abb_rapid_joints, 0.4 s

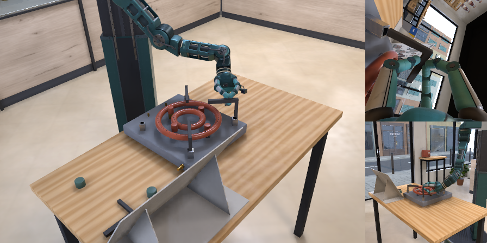R joints -75 33 51 -52 -73 84, 437 460 171, 100 3 3, -3 0 100, 8, tips 0 -23 152, 6 3 147, -6 3 147. Torso joints 751. Base. Camera 1503 336 809, -82 -4 -57, -1 100 -5
MoveAbsJ [-74.7,32.7,51.2,-51.9,-73.0,84.3], vmax, fine, tool0;
g_MoveTo 7.5;
Set_thumb [0.0,-22.9,152.5];
Set_index [5.9,3.4,147.2];
Set_middle [-5.7,3.3,147.4];
Set_torso [750.8];
Set_base [0.0,0.0,0.0];

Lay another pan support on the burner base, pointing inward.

MoveAbsJ [-75.3,33.1,46.1,-56.8,-70.8,89.9], vmax, fine, tool0;
g_MoveTo 14.1;
Set_thumb [0.0,8.3,134.5];
Set_index [-15.8,-9.4,128.4];
Set_middle [16.9,-9.5,127.7];
